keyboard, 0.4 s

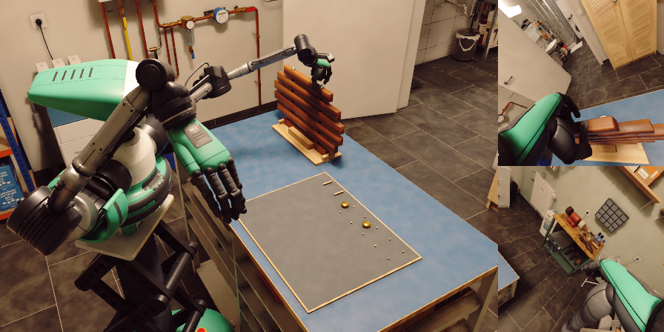R -80 502 619, 0 100 0, 69 0 -72, 96, tips 15 -12 123, 21 106 124, 4 106 125, -13 107 122, -28 104 102. L 238 793 1597, 1 100 1, -65 2 -76, 16, tips 17 -25 107, 17 -68 108, 7 -44 74, -10 -39 64, -22 -39 59. Base. Camera 1096, -3 58 81, 100 5 0

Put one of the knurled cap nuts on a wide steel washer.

L> a1 r23 q1 ring 0 -1 1
